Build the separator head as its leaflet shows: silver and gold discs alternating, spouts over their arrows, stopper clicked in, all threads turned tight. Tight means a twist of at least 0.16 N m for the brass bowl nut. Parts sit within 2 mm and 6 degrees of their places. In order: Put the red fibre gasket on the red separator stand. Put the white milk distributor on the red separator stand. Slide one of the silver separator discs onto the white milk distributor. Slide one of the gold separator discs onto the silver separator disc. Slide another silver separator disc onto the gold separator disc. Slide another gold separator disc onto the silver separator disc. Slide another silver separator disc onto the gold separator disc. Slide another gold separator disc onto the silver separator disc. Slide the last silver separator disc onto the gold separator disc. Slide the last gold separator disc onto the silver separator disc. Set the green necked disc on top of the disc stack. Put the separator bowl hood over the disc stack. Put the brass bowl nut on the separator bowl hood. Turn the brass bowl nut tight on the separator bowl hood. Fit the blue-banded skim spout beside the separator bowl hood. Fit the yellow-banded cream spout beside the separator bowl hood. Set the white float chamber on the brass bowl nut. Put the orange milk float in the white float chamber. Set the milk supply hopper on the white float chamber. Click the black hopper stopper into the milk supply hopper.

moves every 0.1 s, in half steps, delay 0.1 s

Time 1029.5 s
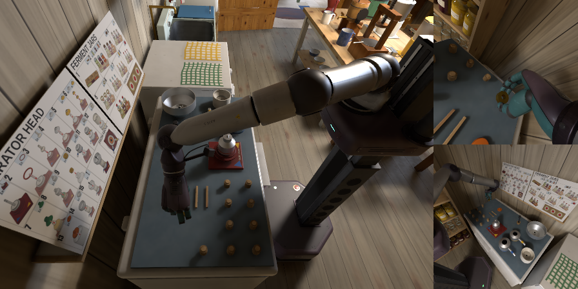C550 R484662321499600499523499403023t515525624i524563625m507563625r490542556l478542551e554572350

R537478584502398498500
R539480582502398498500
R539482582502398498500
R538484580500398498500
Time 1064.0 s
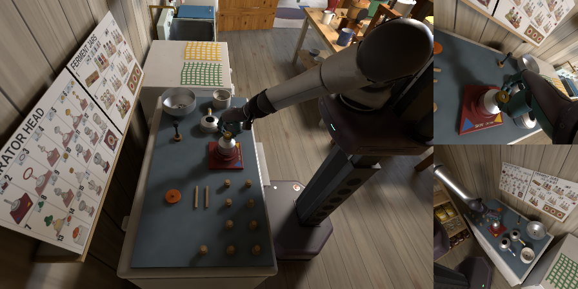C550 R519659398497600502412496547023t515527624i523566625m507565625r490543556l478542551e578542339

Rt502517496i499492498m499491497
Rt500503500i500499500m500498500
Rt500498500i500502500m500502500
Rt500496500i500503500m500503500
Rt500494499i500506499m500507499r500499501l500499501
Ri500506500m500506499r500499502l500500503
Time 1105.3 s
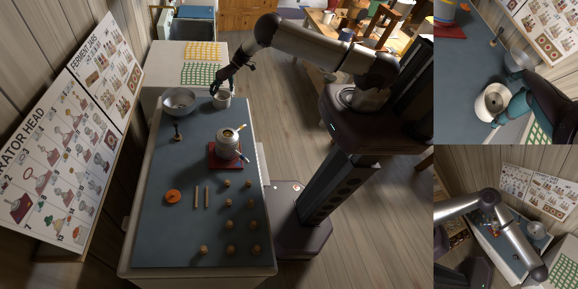C550 R517675488489599494413488451096t515488623i524606624m506607626r490540566l479539560e549576437

R502532498
R502538500
R504534499
R502526500
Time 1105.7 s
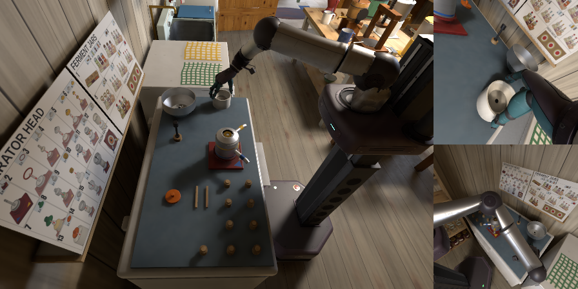C550 R517681488489599494413488451096t515488623i524606624m506607626r490540566l479539560e549579438

R502514498
hold
hold
hold
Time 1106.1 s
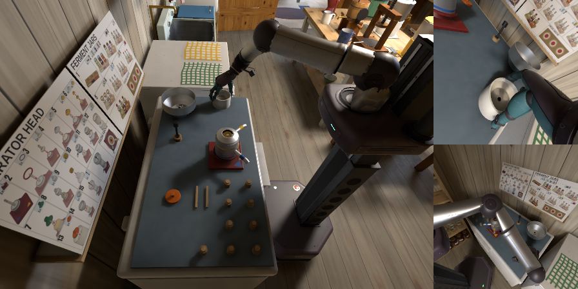C550 R517683488489599494413488451096t515486622i524606624m506607626r490540566l479539560e549581439

Ri500495501m500494499
Ri500488501m500488499
Ri500488501m500488500
Rt501509503i500499501m500500501
Rt501522505i500498502m500498501r500500497l500500498
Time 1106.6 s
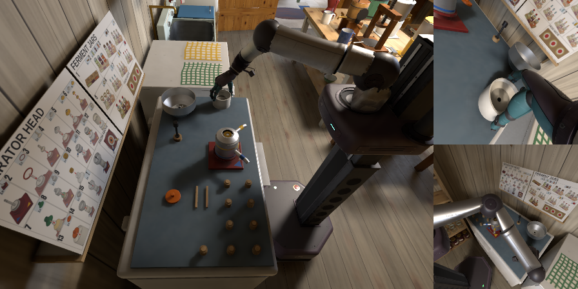C550 R516683488489599494414488451096t514485622i524598625m506598625r490540566l479539560e549581439

Rt501533506i499491503m500492501
Rt501531504i499483503m500487500r500500497l501500497
Rt501529503i498478502m500483499r500500497
Ri498477502m500482499r500500497l501501498
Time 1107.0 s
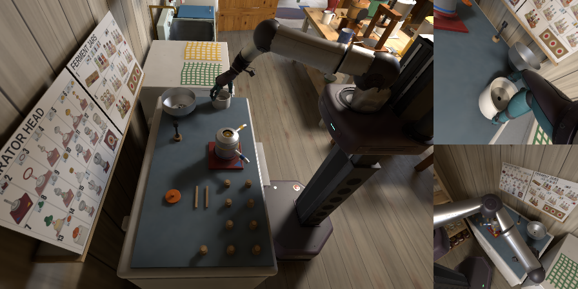C550 R517683488489599494413488451092t515494625i524603625m506600626r490540563l479540557e549581439

Rt500527503r500500497l500500498
Rt500528503i499482502r500500497l500500498
hold
Rr500501497l500501498
hold
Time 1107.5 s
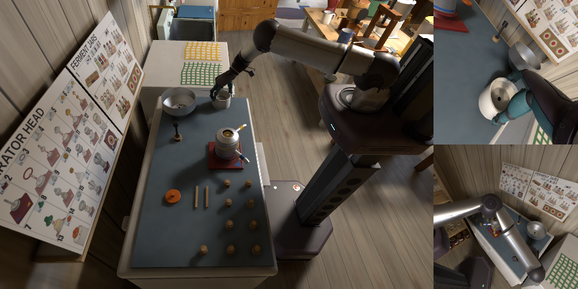C550 R517683488489599495413488451091t515493624i524599625m506599625r490540559l479540553e549581439

hold
R502490500r500501499l500501498
R502478498
R502458498e496480491
R503440493i498482502r499501499
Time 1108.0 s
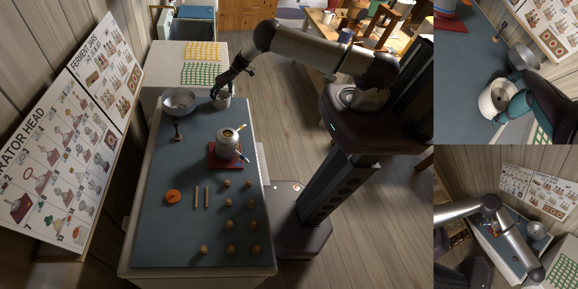C550 R517682488489599495413488451091t514493624i524599625m506599625r490542557l478542551e549581439

R503414485
R504394472
R503384450500502500500
R505384429500506500500
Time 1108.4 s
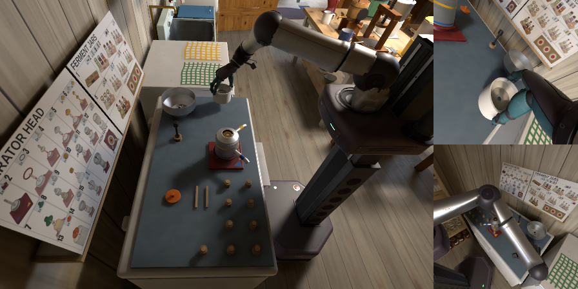C550 R517670486489599495413488451091t514493624i524599625m506599625r490542556l478542551e548572434

R506396407500508500500
R507410392500508500500
R508428377498508498500e509414383
R508442369498510498500e514424380
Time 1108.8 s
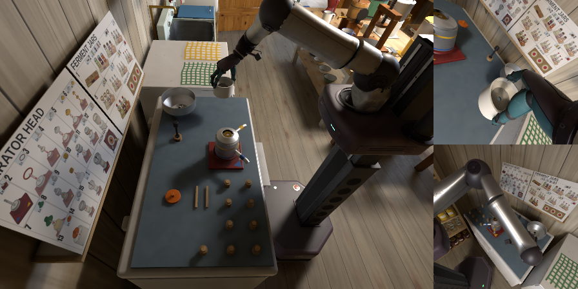C550 R517653473488599496412488455091t514493624i524599625m506599625r490542556l478542551e548555419

R509456365498510498500
R508468361500510500500
R510478361500510500500
R510484359500510500500e545446388
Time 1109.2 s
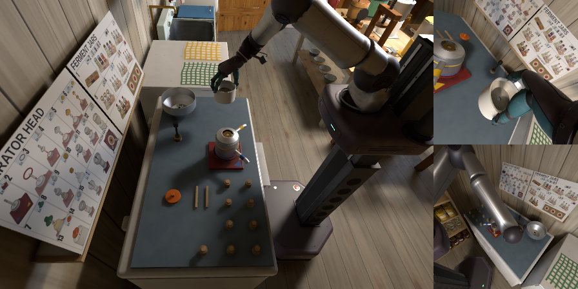C550 R518644451488599496409488460091t514493624i524599625m506599625r490542556l478542551e551542399

R510490359500510498500e551452390
R508494359500508498500e556458393
R508496359500508498500e564460400
R508498361498506500500e566464408
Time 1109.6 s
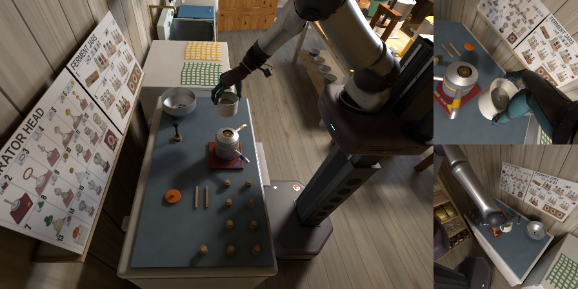C550 R518643427489599496407488465091t514493624i524599625m506599625r490542556l478542551e559533381

R510500371498504500500t500527503m501484500r500501500e564470418
R509504385
R508510414500502500500
R506516445
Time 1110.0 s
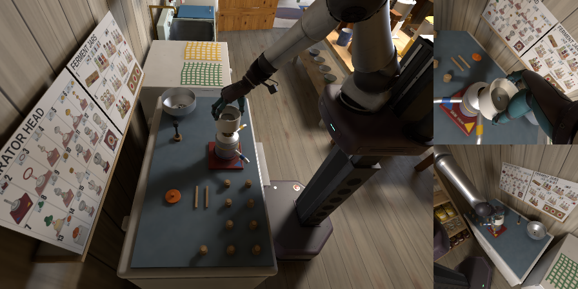C550 R519643405488599496406488468091t514493624i524599625m506599625r490543556l478542551e569528367

R502514473
R502508489
hold
hold
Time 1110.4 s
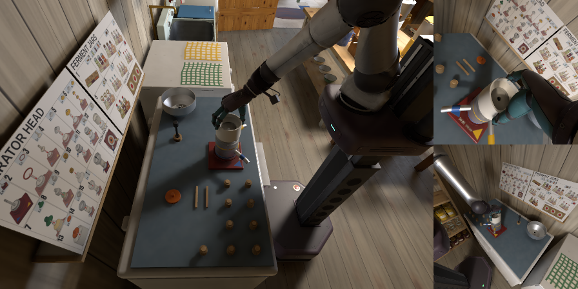C550 R520645398489599497406488469091t514493624i524599625m506599625r490543556l478542551e571528362

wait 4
R503498503
R503500505t501526503i498481502
hold
hold
